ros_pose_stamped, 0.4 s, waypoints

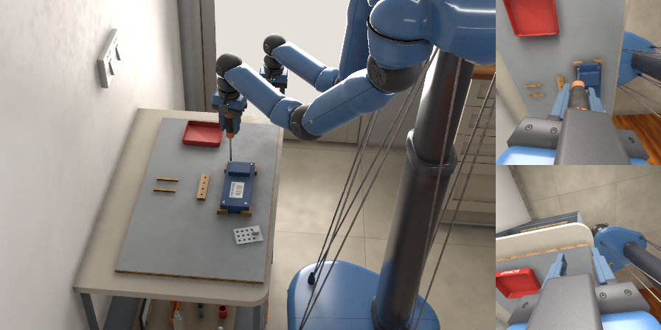R 310 -453 101, 0 0 -100, -100 9 0, 50. L 448 -187 196, 0 0 -100, -94 35 0, 33. Base. Camera 376 1392 1468, 1 -74 -67, -100 -1 0
right_pose: {position: {x: 0.3101, y: -0.4529, z: 0.1012}, orientation: {x: -0.674, y: 0.738, z: 0.001, w: 0.001}}
right_gripper: {position: 0.0502}
left_pose: {position: {x: 0.4478, y: -0.1867, z: 0.1965}, orientation: {x: 0.571, y: -0.821, z: 0.000, w: 0.000}}
left_gripper: {position: 0.0326}
base: {forward: 0.0000, left: 0.0000, turn_left: 0.000}

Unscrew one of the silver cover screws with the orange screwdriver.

right_pose: {position: {x: 0.3100, y: -0.4528, z: 0.1012}, orientation: {x: -0.675, y: 0.738, z: 0.001, w: 0.001}}
left_pose: {position: {x: 0.4482, y: -0.1870, z: 0.1927}, orientation: {x: 0.245, y: -0.969, z: -0.001, w: 0.000}}
left_gripper: {position: 0.0000}
base: {forward: 0.0002, left: -0.0002, turn_left: 0.000}
